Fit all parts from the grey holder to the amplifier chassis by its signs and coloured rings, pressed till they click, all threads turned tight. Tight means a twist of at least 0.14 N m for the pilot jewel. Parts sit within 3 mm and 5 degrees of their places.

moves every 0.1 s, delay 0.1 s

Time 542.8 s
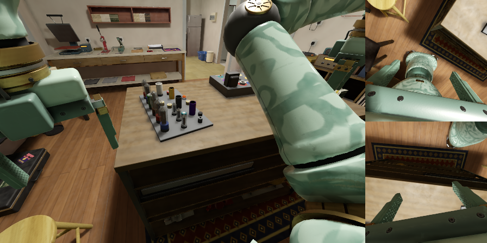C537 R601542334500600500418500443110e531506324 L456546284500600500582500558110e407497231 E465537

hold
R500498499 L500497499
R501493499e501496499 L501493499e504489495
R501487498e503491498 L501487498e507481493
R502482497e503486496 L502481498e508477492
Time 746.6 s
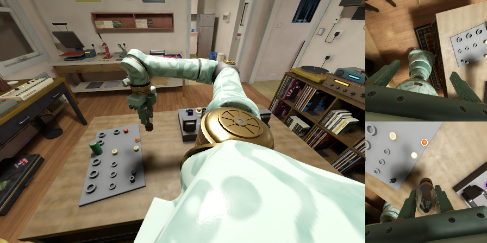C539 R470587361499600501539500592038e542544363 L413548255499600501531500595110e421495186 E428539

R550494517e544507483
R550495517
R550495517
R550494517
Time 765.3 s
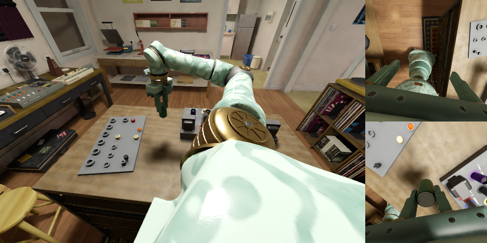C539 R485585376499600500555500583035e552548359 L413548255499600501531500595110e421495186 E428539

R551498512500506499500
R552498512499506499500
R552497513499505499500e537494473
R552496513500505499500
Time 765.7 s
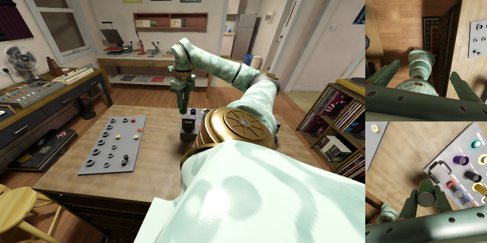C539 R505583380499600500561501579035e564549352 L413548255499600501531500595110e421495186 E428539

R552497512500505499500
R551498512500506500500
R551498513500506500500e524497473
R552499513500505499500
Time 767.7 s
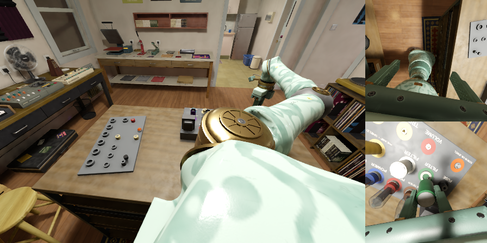C539 R599603398500600500581500559035e585551329 L413548255499600501531500595110e421495186 E428539

hold
hold
R497508506
R496516509
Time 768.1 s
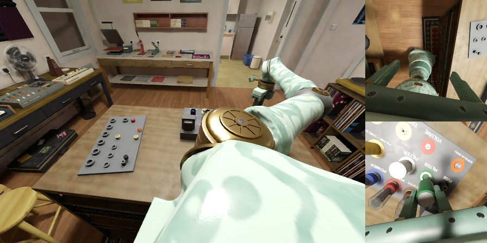C539 R599603398500600500581500558035e585551329 L413548255499600500531500595110e421495186 E428539

R497517507
R498515504
R499511502
R500507502
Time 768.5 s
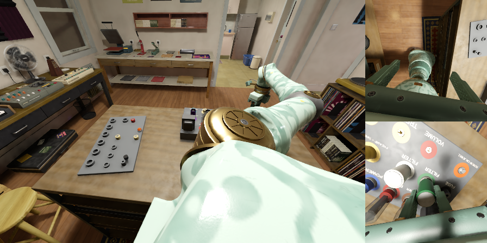C539 R597610400500600500581500559035e583555331 L413548255499600500531500595110e421495186 E428539

R500505502
R500504502
R500503502
R500503502
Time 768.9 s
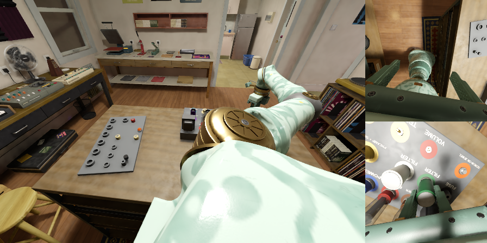C539 R598611400500600500581500559035e583555332 L413548255499600501531500595110e421495186 E428539

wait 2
R499507502
R499512503
R499514503
R499514503
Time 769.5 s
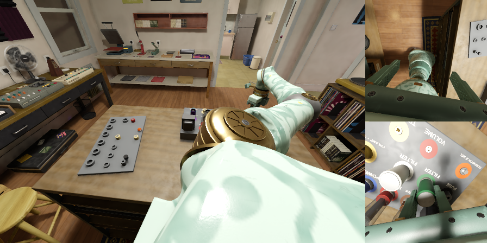C539 R598613400501600500581500558035e583556332 L413548255499600501531500595110e421495186 E428539

R499514503
hold
hold
hold
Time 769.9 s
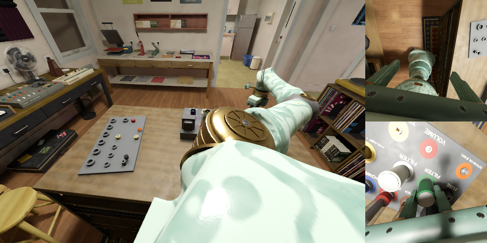C539 R598613401500600500581500558035e583557333 L413548256499600501531499595110e421496187 E428539

R499509503
R499505503
R499502503e503504493
R499500503e504501493
Re504499493
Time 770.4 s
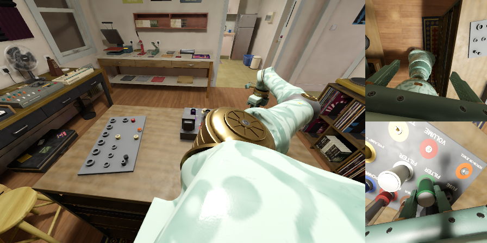C539 R598613400500600499581500558035e583557332 L413547255499600500531500595110e421495186 E428539

hold
hold
hold
R499500503501500500512
hold
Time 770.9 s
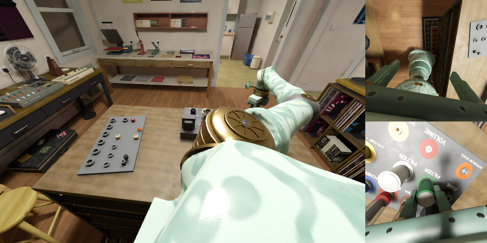C539 R598613400500600499581500558035e583557331 L413547255499600501531500595110e421495186 E428539

R499500503
hold
R500496502
R499485502
